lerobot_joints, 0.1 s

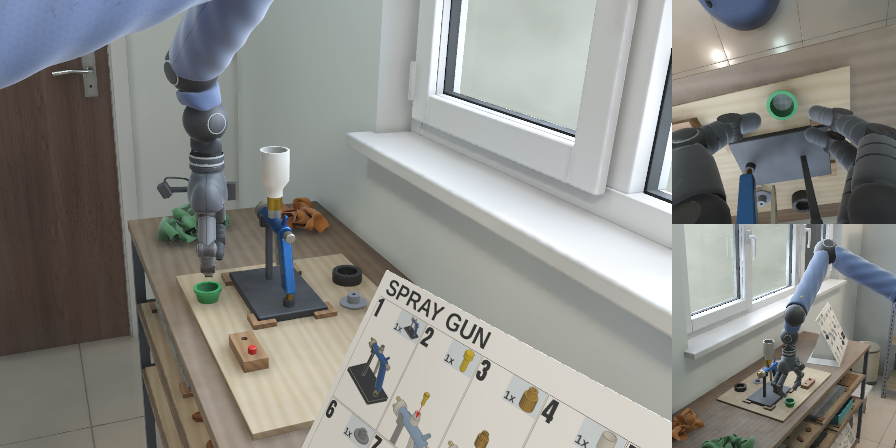R joints 116 15 -123 114 -57 13 124, 649 15 85, -1 0 -100, 48 88 -1, 56, tips 0 -40 166, 15 39 167, -15 39 167. Torso joints 602. Camera 152 -1059 603, 55 76 -35, 82 -58 3
{"j1.pos": 116.0, "j2.pos": 14.8, "j3.pos": -122.6, "j4.pos": 114.5, "j5.pos": -57.4, "j6.pos": 13.0, "j7.pos": 124.5, "grip.pos": 37, "thumb_x.pos": 0.0, "thumb_y.pos": -40.0, "thumb_z.pos": 165.5, "index_x.pos": 15.2, "index_y.pos": 39.0, "index_z.pos": 166.9, "middle_x.pos": -15.2, "middle_y.pos": 38.8, "middle_z.pos": 166.7, "t1.pos": 602.0}

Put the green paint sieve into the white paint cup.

{"j1.pos": 114.6, "j2.pos": 15.2, "j3.pos": -123.1, "j4.pos": 115.4, "j5.pos": -56.6, "j6.pos": 10.8, "j7.pos": 123.0, "grip.pos": 37, "thumb_x.pos": 0.0, "thumb_y.pos": -40.0, "thumb_z.pos": 165.1, "index_x.pos": 15.2, "index_y.pos": 38.9, "index_z.pos": 167.0, "middle_x.pos": -15.2, "middle_y.pos": 38.7, "middle_z.pos": 166.8, "t1.pos": 602.2}
